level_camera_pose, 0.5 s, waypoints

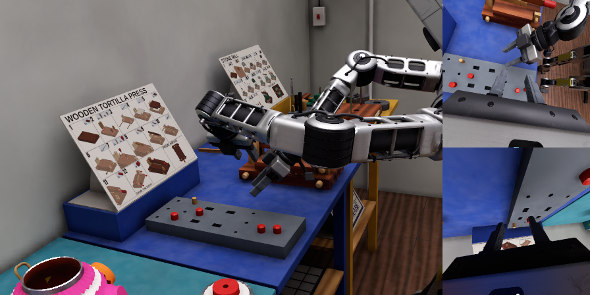R 49 543 1205, -70 71 10, -14 1 -99, 51. L 27 406 1100, 32 76 56, 87 0 -50, 38. Base. Camera 643, -3 33 95, 100 9 0
R512636551430571510486501401051 L507601525532576556587500450038 B500500500

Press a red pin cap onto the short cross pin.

R512636552430571510486500401051 L507601526532576556587500450038 B546501507
